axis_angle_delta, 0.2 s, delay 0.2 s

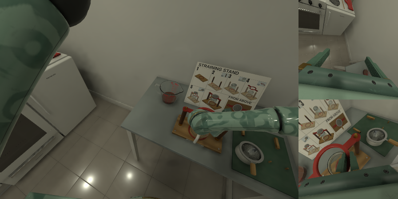R 463 -282 178, 43 -62 -66, -83 -55 -2, 11. L 309 455 572, 68 28 -67, 64 -67 37, 110. Base. Head 6 47. Camera 123 8 684, 68 7 -73, 10 -100 0

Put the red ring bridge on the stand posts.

right position: 0.0 0.0 0.0; gripper: 3.5
left position: 0.0 0.0 0.0
base: 0.0 0.0 0.0
